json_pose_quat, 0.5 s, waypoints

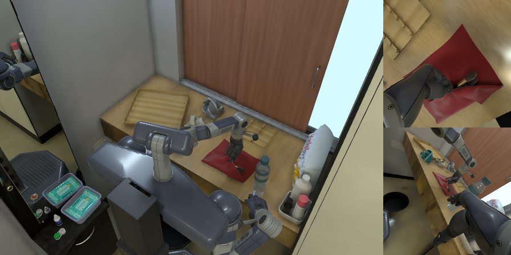R 288 -234 933, 15 14 -98, 71 67 21, 96, tips 15 -12 123, 21 106 124, 4 106 125, -13 107 122, -28 104 102. L 571 30 824, -71 4 -70, -70 4 72, 0, tips 13 -44 125, 22 -51 126, 3 -51 126, -12 -47 122, -28 -49 109. Base. Camera -453 -498 2235, 55 43 -72, 60 -80 -1
{"right": {"position": [0.288, -0.234, 0.933], "rotation": [0.041, 0.394, 0.914, 0.095], "gripper": 0.096, "thumb": [0.015, -0.012, 0.123], "index": [0.021, 0.106, 0.124], "middle": [0.004, 0.106, 0.125], "ring": [-0.013, 0.107, 0.122], "little": [-0.028, 0.104, 0.102]}, "left": {"position": [0.571, 0.030, 0.824], "rotation": [0.265, 0.633, -0.670, -0.283], "gripper": 0.000, "thumb": [0.013, -0.044, 0.125], "index": [0.022, -0.051, 0.126], "middle": [0.003, -0.051, 0.126], "ring": [-0.012, -0.047, 0.122], "little": [-0.028, -0.049, 0.109]}, "base": [0.000, 0.000, 0.000]}

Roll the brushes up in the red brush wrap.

{"left": {"position": [0.570, 0.031, 0.824], "rotation": [0.265, 0.634, -0.669, -0.283], "thumb": [0.019, -0.074, 0.111], "index": [0.019, -0.032, 0.118], "middle": [0.004, -0.043, 0.121], "little": [-0.028, -0.050, 0.109]}}
